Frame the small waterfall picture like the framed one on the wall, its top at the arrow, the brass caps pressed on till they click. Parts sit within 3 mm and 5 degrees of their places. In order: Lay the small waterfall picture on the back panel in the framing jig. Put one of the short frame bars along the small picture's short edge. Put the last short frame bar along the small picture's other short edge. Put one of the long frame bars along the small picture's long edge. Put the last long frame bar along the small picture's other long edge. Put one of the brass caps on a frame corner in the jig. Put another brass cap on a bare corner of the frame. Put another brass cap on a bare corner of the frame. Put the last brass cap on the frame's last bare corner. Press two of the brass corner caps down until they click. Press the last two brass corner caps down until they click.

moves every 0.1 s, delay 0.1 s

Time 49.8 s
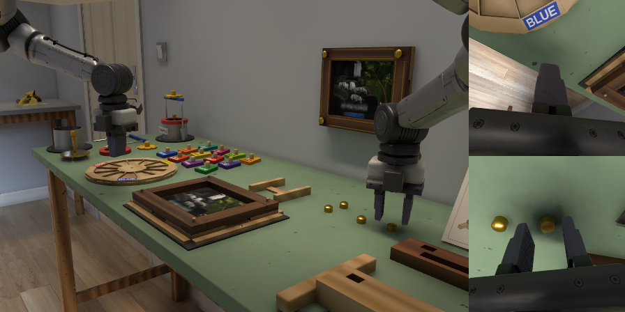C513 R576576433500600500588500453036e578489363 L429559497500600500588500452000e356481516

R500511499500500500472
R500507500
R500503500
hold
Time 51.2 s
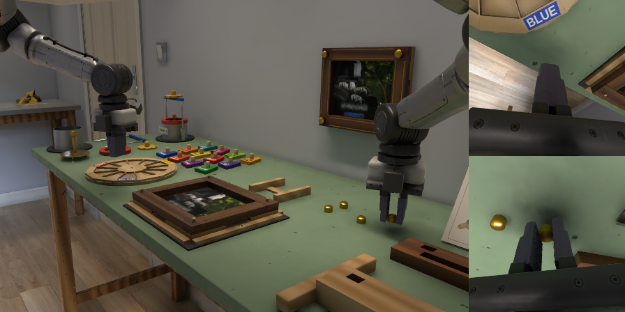C513 R575573433500600500589500454017e578488362 L429559497500600500588500452000e356481516

R467477496
R454489495
R447497494
R445501494
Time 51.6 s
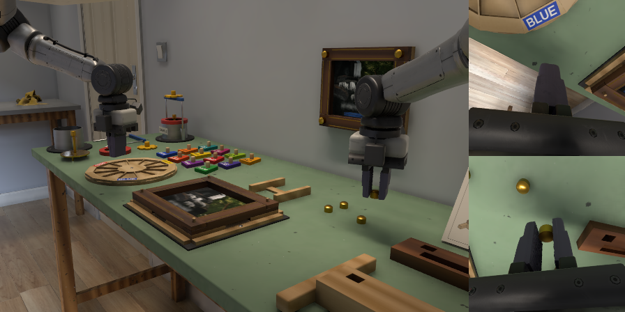C513 R563562432500600500589500454017e580484359 L429559496500600500588500452000e356481516

R445502494
R446502494
R445501494
R445501494
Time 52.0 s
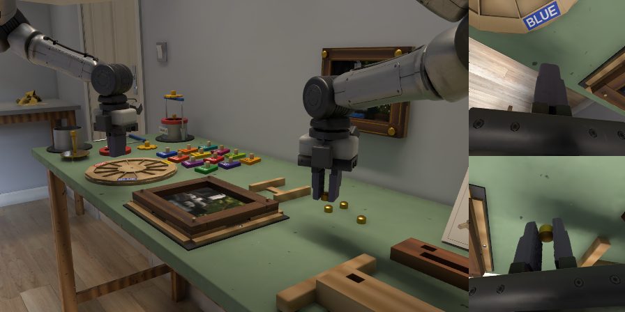C513 R540563429500600500589500454017e573493359 L429559497500600500588500452000e356481516

R446501494
R446501494e474528506
R446501494
R445501494
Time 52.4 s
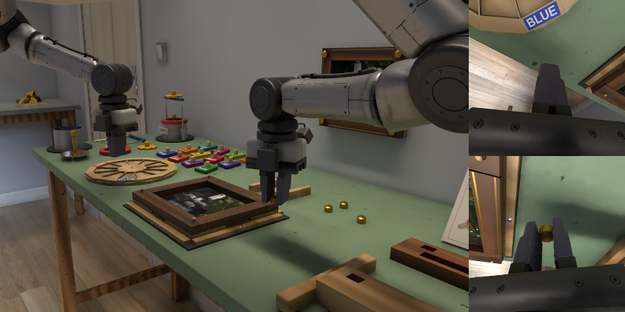C513 R517563426500600500588500453017e562505360 L429559496500600500588500452000e356481516

R445501493
R448501494
R453500495
R465500496
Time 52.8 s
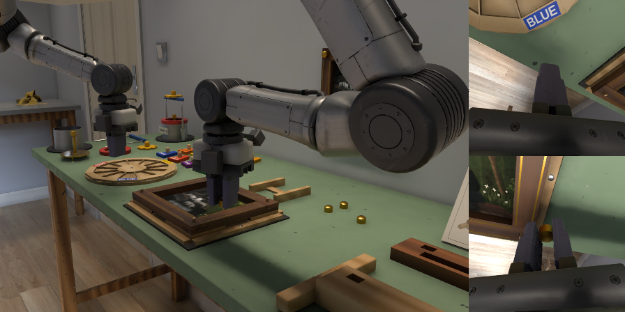C513 R493564424500600500588500453017e547517362 L429559496500600500588500452000e356481516

R478501497
R491501498
R498500500
hold
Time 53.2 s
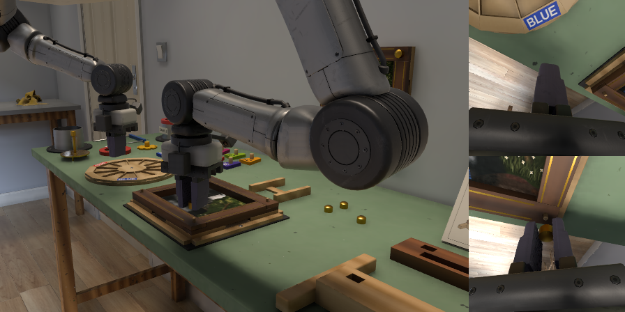C513 R483564422500600500588500453017e538522363 L429559497500600500588500452000e356481516

R500500501500499500500
R500500500
hold
hold
hold
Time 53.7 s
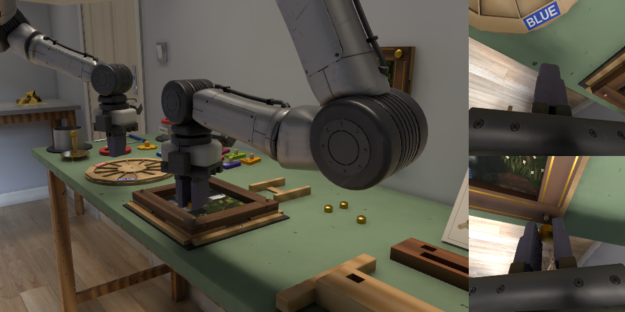C513 R483564422500600500589500454017e538522363 L429559497500600500588500452000e356481516

hold
R500500499
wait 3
R501504501
R501509502
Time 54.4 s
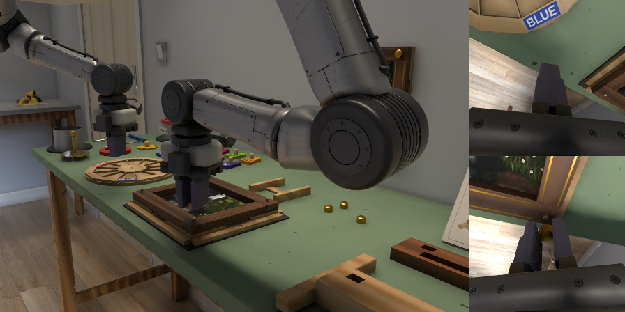C513 R483564422500600500589500454017e539522363 L429559497500600500588500452000e356481516

R500510502
R500509501e501500503
R500508500e502499502
R500507500
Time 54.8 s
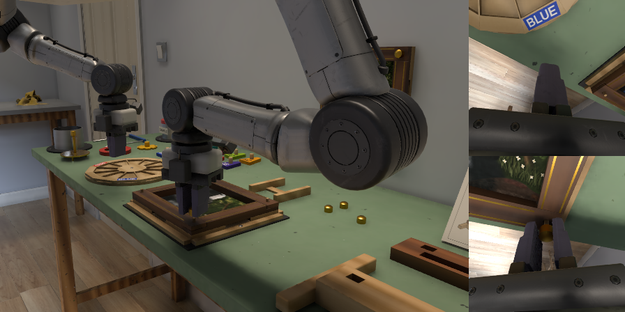C513 R483568423500600500589500454017e539522364 L429559497500600500588500452000e356481516

R499506500
R499505500
hold
hold
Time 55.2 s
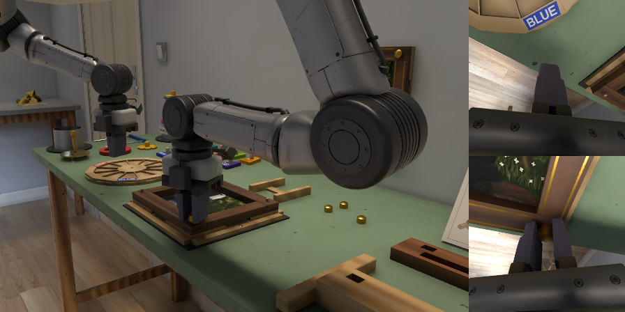C513 R483570423500600500589500454017e539522364 L429559497500600500588500452000e356481516

hold
R500500500500500500519
hold
hold
hold
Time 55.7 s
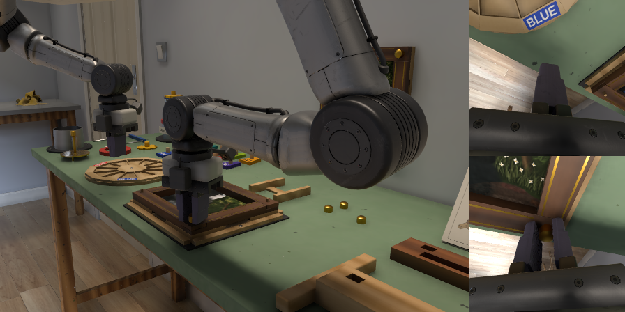C513 R483571423500600500589500454021e539522364 L429559497500600500588500452000e356481516

hold
hold
R500496500
R500489500
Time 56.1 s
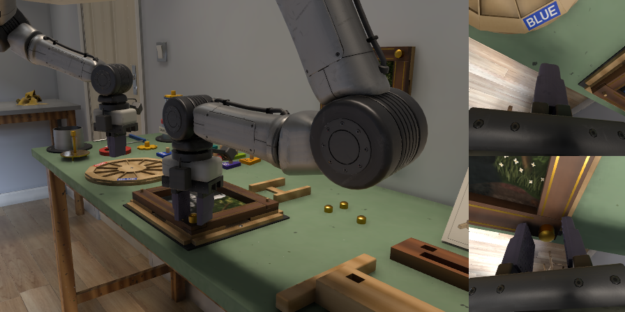C513 R483570423500600500589500454036e539522364 L429559497500600500588500452000e356481516

R510484502
R528485507
R544489511
R552495513
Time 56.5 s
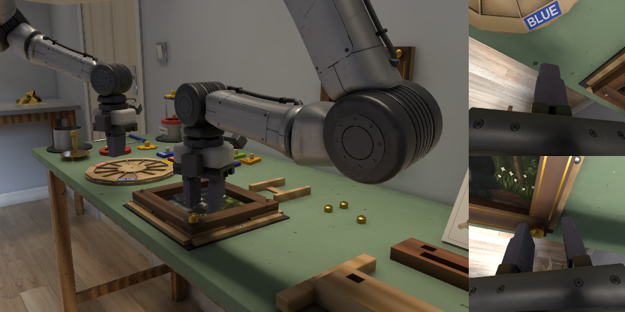C513 R490565425500600500589500454036e543520364 L429559497500600500588500452000e356481516

R554499513
R555501513e537475501
R556500514500501500500
R556500514
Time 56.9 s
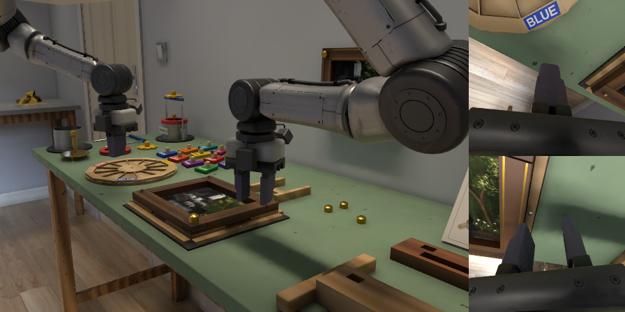C513 R513564430500600500589500454036e558511364 L429559496500600500588500452000e356481516

R555500514
R554500513
R555500514
R555500513
